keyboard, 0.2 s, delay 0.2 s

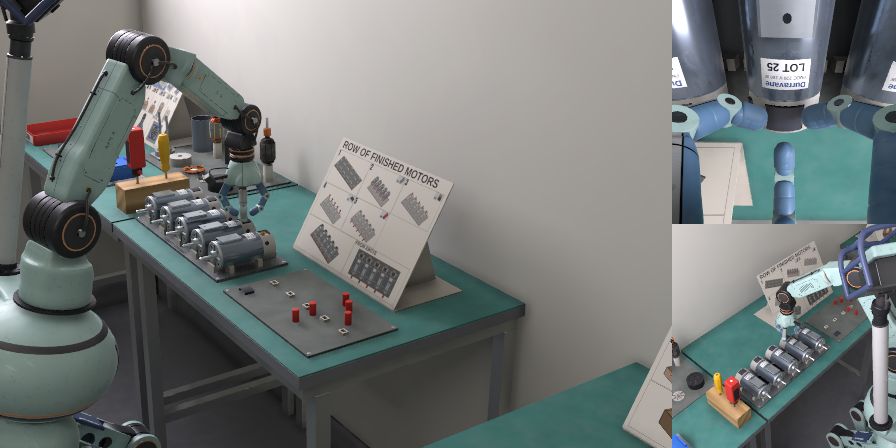R -221 838 2201, 0 100 0, -8 0 100, 31, tips 0 -23 132, 21 12 133, -20 12 132. Base. Camera 1722, 0 36 93, 100 0 0

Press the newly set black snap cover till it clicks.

> f1 x20 thumb 0 6 1 index -4 -2 2 middle 5 -3 2
